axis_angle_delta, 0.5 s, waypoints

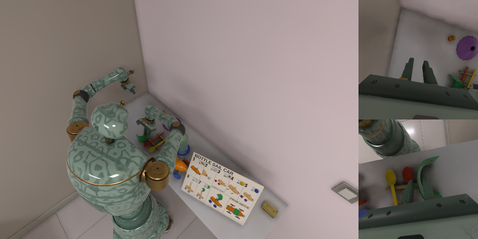R 400 104 71, -36 9 -93, 27 96 -1, 23. L 603 351 222, 27 -7 -96, -26 -96 0, 24. Base. Camera -212 -508 1230, 56 31 -76, 48 -87 0

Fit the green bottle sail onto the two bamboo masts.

right position: 0.0 0.0 0.1; rotation: 0.24 0.97 -0.06 0.2; gripper: 1.4
left position: 0.0 0.0 0.0
base: 0.0 0.0 0.0
